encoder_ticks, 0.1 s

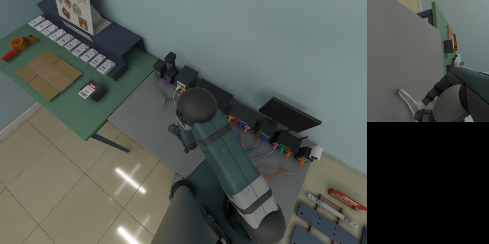R joints -81 61 126 -57 -50, 148 459 62, 52 29 -81, -49 87 1, 3, tips 16 33 125, 16 59 126, 7 45 62. Torso joints 778. Base. Head 48 69. Camera -23 215 903, 24 27 -93, 74 -67 0
1125,2738,3484,1399,1474,3,16,33,125,16,59,126,7,45,62,778,0,0,2048,2592,2830

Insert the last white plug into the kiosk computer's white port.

1122,2767,3464,1388,1465,0,18,48,120,18,45,121,7,45,62,778,0,0,2048,2592,2830
